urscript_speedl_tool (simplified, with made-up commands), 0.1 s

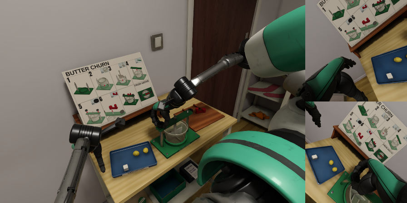R 2 455 554, 0 100 0, -71 0 70, 23, tips 14 33 123, 24 71 125, 6 72 125, -10 41 64, -21 40 57. L -240 476 412, 0 100 0, 60 0 -80, 96, tips 15 12 123, 21 -106 124, 4 -106 125, -13 -107 122, -28 -104 102. Base. Camera 601, -4 52 85, 100 8 0

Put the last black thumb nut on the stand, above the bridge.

right: speedl(in_tool([0.000, 0.000, 0.000, 0.00, 0.00, 0.00]), a=5)
right: rq_move(234)
right: set_thumb([0.000, 0.000, 0.000])
right: set_index([0.000, 0.000, 0.000])
right: set_middle([0.000, 0.000, 0.000])
right: set_ring([0.000, -0.001, -0.013])
right: set_little([0.008, 0.011, -0.014])
left: speedl(in_tool([0.000, 0.000, 0.000, 0.00, 0.00, 0.00]), a=5)
left: rq_move(0)
left: set_thumb([0.000, 0.000, 0.000])
left: set_index([0.000, 0.000, 0.000])
left: set_middle([0.000, 0.000, 0.000])
left: set_ring([0.000, 0.000, 0.000])
left: set_little([0.000, 0.000, 0.000])
set_base([0.000, 0.000, 0.00])
